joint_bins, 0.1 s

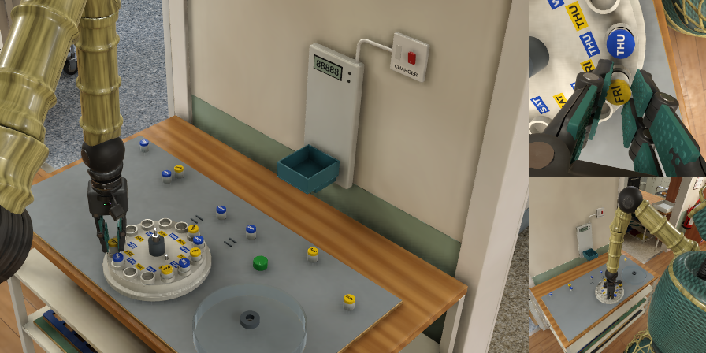R joints 130 -18 19 125 -50 -5 31, 512 4 95, 0 0 -100, -70 72 0, 21. Torso joints 704. Base. Camera -396 -1066 1243, 66 48 -58, 60 -80 2

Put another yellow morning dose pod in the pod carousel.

127 127 127 128 128 129 128 37 128 128 128 128
